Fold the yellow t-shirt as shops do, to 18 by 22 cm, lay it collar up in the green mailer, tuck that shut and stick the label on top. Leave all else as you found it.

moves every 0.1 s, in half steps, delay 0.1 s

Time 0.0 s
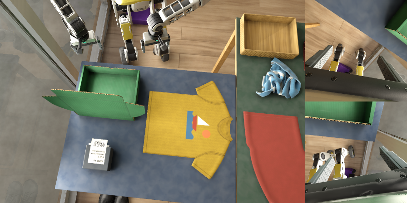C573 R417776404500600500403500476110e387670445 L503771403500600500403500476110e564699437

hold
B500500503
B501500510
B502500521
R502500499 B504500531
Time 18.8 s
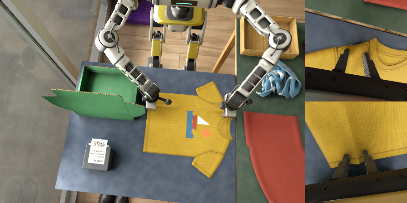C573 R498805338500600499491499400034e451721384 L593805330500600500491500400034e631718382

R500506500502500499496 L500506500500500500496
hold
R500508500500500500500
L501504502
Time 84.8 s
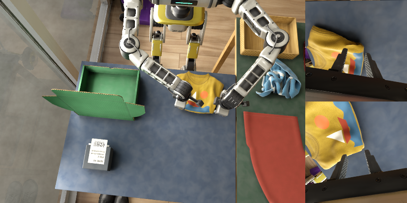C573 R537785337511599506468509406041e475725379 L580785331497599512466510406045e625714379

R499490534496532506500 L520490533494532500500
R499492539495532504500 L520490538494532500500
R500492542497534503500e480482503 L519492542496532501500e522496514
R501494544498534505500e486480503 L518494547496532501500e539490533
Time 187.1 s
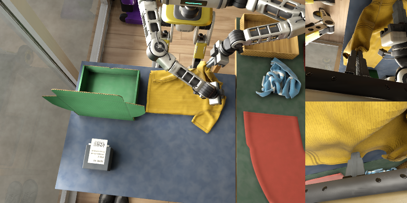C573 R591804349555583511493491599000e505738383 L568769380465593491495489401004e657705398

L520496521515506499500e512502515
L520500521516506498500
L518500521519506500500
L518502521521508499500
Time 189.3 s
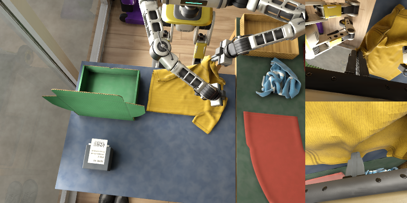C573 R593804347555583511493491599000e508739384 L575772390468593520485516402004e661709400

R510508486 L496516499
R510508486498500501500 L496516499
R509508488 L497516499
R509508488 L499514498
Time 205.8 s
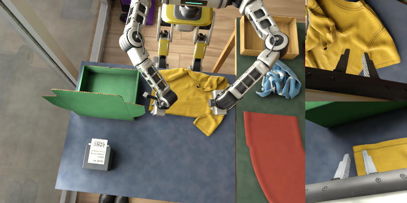C573 R500799331468595505510498599030e478717382 L574786331494598518509519402031e623713373

R497502499502500499500 L499514437484476510500
L497518437485476512503
R499502498 L498518439487476511500
R497502499501500497500 L499520443487476511500
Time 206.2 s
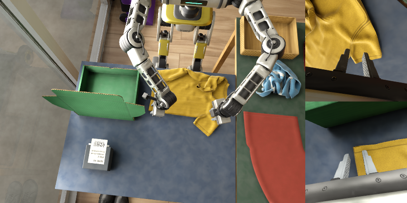C573 R499799331469595506510497599030e478718382 L573789319485599507523511403035e621716373

L498526446488480508500
R497504499501502497500 L500530451492484507500
L498534458496488506500
R498504501501500497500 L498534465497490503500
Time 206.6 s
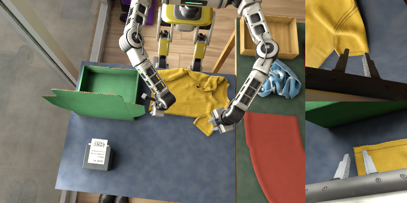C573 R499800330470595506510497599030e478718382 L573794308478598497537506407034e617722371

R498502501501500497500 L498528475497494503500
R497502499 L498520484496496501500
L501510491498498501500
R500500500
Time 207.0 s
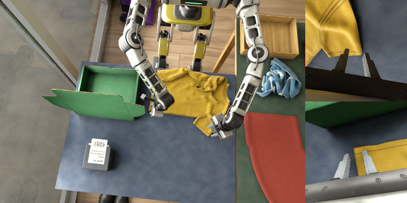C573 R498800330472596507511496599030e477719382 L573800302476597494542505409034e611728370

hold
hold
R501494504 L500492506501502497500
R505488507 L501484515501506496500
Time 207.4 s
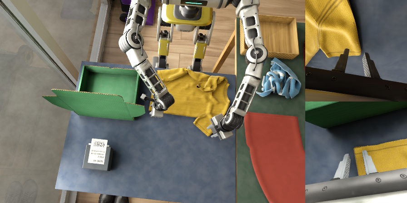C573 R498800330472596507511496599030e477719382 L573800301476597494542505409034e610729370

R508480512499498498500 L500476523502510493500
R510476518501496497503 L501472534501512491503
R512476523501496496500 L501472544503516490500
R515480531501496496500 L501474552503518490500e532458506
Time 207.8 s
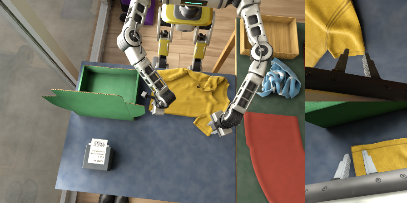C573 R500797333472596507509496599031e475716382 L573796306480598496536504407037e615724371

R516482535501494496500 L500480559503520490500e530458508
R515484537502492495500 L501482563503520490500
R516486541502494495500 L502486565503522490500
R519490542502494495500e484478510 L502488565503522490504
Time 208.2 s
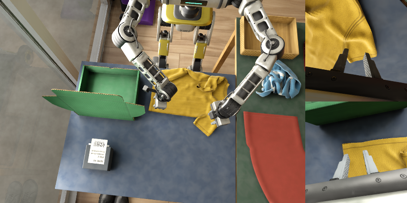C573 R503793340475597506504495600033e471711384 L573791318487599500523503403037e622715373

R520492544502494495503 L502492565504520492500
R518494547502492495500 L504494564504520492500
R519498548502492493500 L502498565502518493500
R520502550502492493500 L500502566502516493500
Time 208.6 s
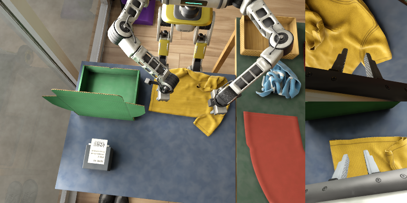C573 R507791349479597506499494600036e467707386 L574789332494600503508504400041e628710376

R520506552502492493500 L502506565501514496500e517480511
R519508555502490493500 L502512567501512496503
R519510555502490493500 L502514565501512496500
R519512553502492493500 L502518559501512496500
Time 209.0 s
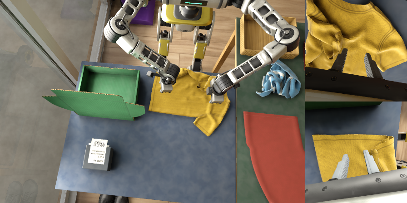C573 R511792360483598505492493599036e463706388 L574790346498600504497504400045e632706378

R515518543500494494500e492500503 L502522548499508498500
R509522533500494494500e494502502 L501528538500504500500
R506520523500496494500 L500526525
R505518513501498496500 L500522517
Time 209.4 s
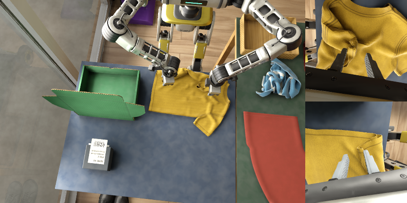C573 R515795370488599505487494599036e462706388 L574795357500600503491503400044e633706379

R503510508501500497500 L501512508
hold
L500500500
hold
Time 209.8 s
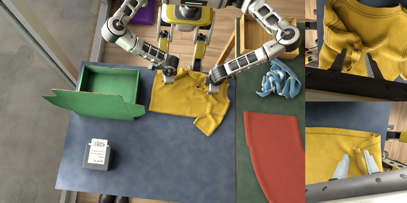C573 R515798372490599505486494599036e461708389 L574798359500600504491504400044e633707378

hold
R497506499 L500504500
R497512499 L502510499
R498514501 L504512499
R498512501 L502512499e504514499
R498510501 L502510499e504516499
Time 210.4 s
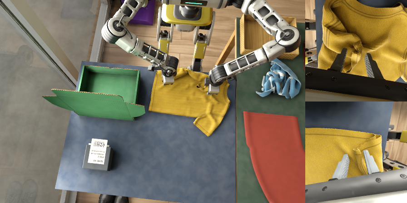C573 R515800372490599505486494599036e461709388 L575799359500600504491504400044e633708378

R499510498 L502508499e506518500
R500508500 L502506499e502514499
R500508500 L502506499
R498506501 L502506499499502498497
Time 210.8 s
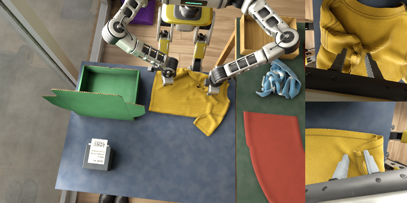C573 R514802372490599505486494599036e461710388 L575801359500600504491504400044e635711378

R498506501 L503506501499502498509
R500504500500498500500 L501506502500500500500
R500504500 L500504500
hold
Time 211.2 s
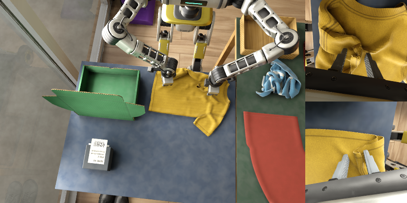C573 R514803372490599505485494599036e461711388 L575803359501600503491503401043e634712378

hold
R500500500500500500484 L500500500500500500490
L500500500500500500490
L500500500500500500490
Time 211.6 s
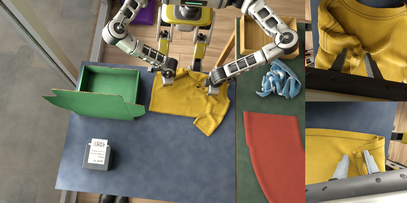C573 R514803372490599505485494599026e461711388 L575803359500600503491504400034e634712378

hold
hold
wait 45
R500500500500500500490 L500500500500500500490
R500500500500500500490 L500500500500500500490
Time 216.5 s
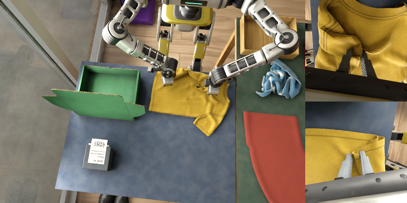C573 R514803372490599505485494599020e461711388 L575803359500600503491504400024e634712378

R500500500500500500490 L500500500500500500490
R500500500500500500496 L500500500500500500493
hold
hold
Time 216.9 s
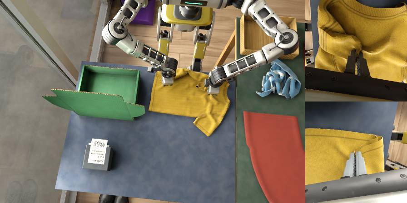C573 R514803372490599505485494599004e461711388 L575803359500600503491504400006e634712378

R500500500500500500495 L500500500500500500495
hold
hold
hold
R498500501500502500500 L501498497502500499500
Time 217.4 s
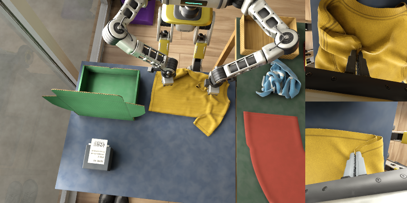C573 R514803372490599505485494599003e461711388 L575803359500600504491504400004e634712378

R495498504503504501500 L502496495506500500500
R489494506505506502500 L503494490508500499500
R487492507508506504500 L504494488512500498500
R486492507510508503500 L505492483515500499500
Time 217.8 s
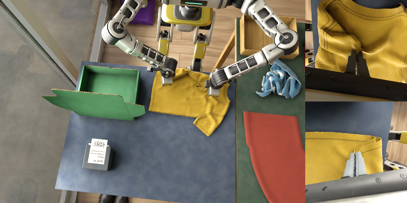C573 R513802372489599508488491599003e461711388 L576802358501600508491508401004e634712378

R484494508511510502500 L504492482516500498500
R484496510511510502500 L504496482516500498500
R483498512510510505500 L504498482518500498500
R485500512508510506500 L504498482519500500500
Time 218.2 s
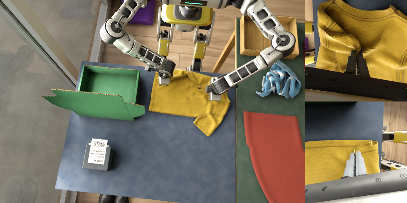C573 R510801374488598516495483598003e459711389 L577801354502598520491520402004e632714376

R485500512508510506500 L503498480519500500500
R487500511508508504500 L503500480516500498500
R489500510507506502500 L502500482514500497500
R491500510507506502500 L502500489510502499500
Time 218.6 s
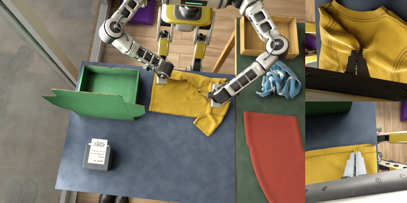C573 R507801377486596522502478597003e458711389 L578800350503594533491533406004e627718374

R494500506 L502500493508502499500
R497500503503502501500 L502500495
hold
hold
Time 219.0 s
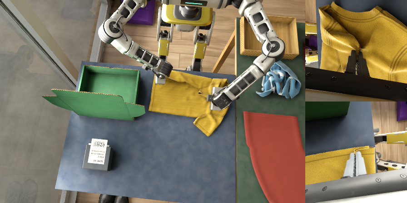C573 R505801378486596526505475597003e457712390 L578800348504593537491537408004e624720373

hold
hold
L499502509500498500500
L500502519
L503500527
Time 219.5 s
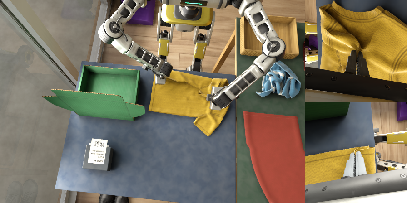C573 R505801378486596526505475597003e457712390 L578800349503593537492537408004e624720373

R500502500500500500518 L502498525500500500518
R500500494498500501500 L500494511500498500500
R499494485499502503505 L499488492497498499506
R497484473497502503500e511488496 L496478472496498499500
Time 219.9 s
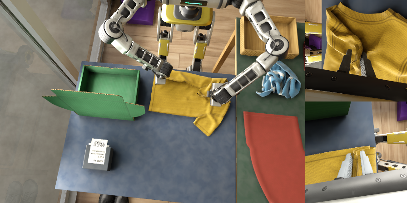C573 R505801377485596525505476597024e457712390 L578800353503593537492537407026e627719374

R496476465497502503500e515484495 L495470455494496500500
R496474459496502506500 L495468451492492501500
R496476459494502506504 L494472453490490501503
R494476458493500505500 L494474453491488503500
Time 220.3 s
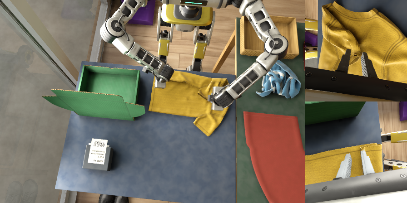C573 R505796370482596523507478597028e459709389 L577794344502595532496532405029e625716374

R493476456493500505500 L494476451491488503500
R494480453491502505500 L493480450489488504500
R494484453491502505500 L491484450489488504503
R492492454493500505500 L494492451489484504500
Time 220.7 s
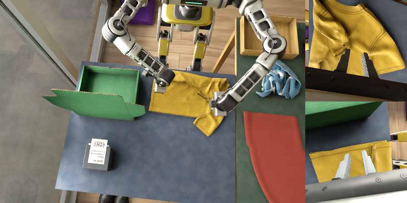C573 R503792360479596518509484598028e462707388 L576789333497597525504525403032e623715373

R492498452495500504503 L495500451487482507500
R493504450495502504500 L495506449486480507500
R493506450495502504500e526508489 L493508445486478509500
R493508450495500504500e530510488 L493510445486478509500
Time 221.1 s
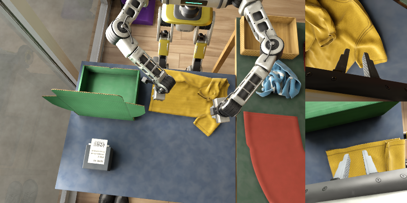C573 R502791350477596514510488599031e465708386 L575789323489598515516516403032e621717372

R493508450493500505500 L497514448484478510500
R492510454 L495516451484480510500
R491512456494502502500 L496518453486480509500e488512496
R494518460495500504500 L495522455490482508500
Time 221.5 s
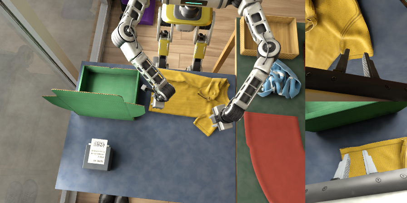C573 R500793340474596511511491599031e471711384 L574792312481598502531508405032e619720372

R494522464495500504500 L497526461493486505500
R495524472 L499532466495490504500
R494524477496500501503 L499532473497492503500
R497522484 L500526481499494503500
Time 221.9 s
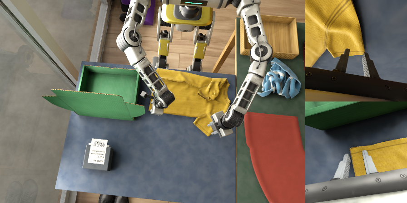C573 R499798333472596509512494599031e475716382 L573798304477597496539505408032e613725371

R499516490 L500518487499496503500
R499508496 L500510494
R499502498
hold
